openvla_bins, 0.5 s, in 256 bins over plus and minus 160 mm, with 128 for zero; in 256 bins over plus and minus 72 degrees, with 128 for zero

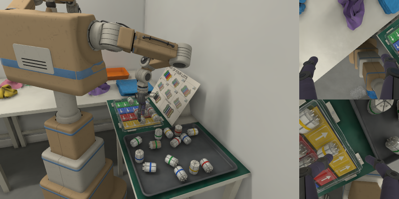R -46 92 1019, -6 92 39, -20 37 -91, 66, tips 0 -42 146, 0 41 147. L -500 -373 1250, -5 89 45, 94 19 -28, 126, tips 0 75 146, 0 -74 147. Base. Camera 634, 5 -89 -45

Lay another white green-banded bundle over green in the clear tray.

118 170 45 120 165 151 135 128 128 128 128 128 128 128 128 128 128 128 128 255 128 128 128 128 128 128 128 128 128
